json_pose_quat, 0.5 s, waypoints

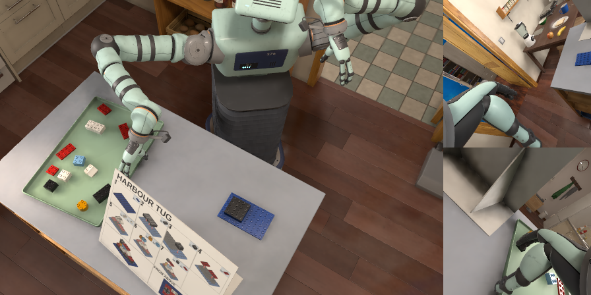R 492 -463 73, 0 0 -100, 68 -73 0, 74, tips 13 -4 104, 17 83 105, 3 83 105. L 381 158 335, 0 0 -100, -91 -42 0, 81, tips 13 10 103, 18 -89 104, 3 -90 105. Base. Camera 1121 -257 1199, -51 6 -86, 11 99 0
{"right": {"position": [0.492, -0.463, 0.073], "rotation": [0.000, -0.931, -0.365, 0.002], "gripper": 0.074, "thumb": [0.013, -0.004, 0.104], "index": [0.017, 0.083, 0.105], "middle": [0.003, 0.083, 0.105]}, "left": {"position": [0.381, 0.158, 0.335], "rotation": [0.001, 0.842, -0.539, 0.001], "gripper": 0.081, "thumb": [0.013, 0.010, 0.103], "index": [0.018, -0.089, 0.104], "middle": [0.003, -0.090, 0.105]}, "base": [0.000, 0.000, 0.000]}

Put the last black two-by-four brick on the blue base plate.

{"right": {"position": [0.531, -0.556, 0.070], "rotation": [-0.001, -0.942, -0.337, 0.004], "gripper": 0.075, "thumb": [0.013, -0.005, 0.104], "middle": [0.003, 0.082, 0.105]}, "left": {"position": [0.382, 0.158, 0.334], "rotation": [0.004, 0.843, -0.538, 0.001]}, "base": [0.000, 0.000, 0.001]}
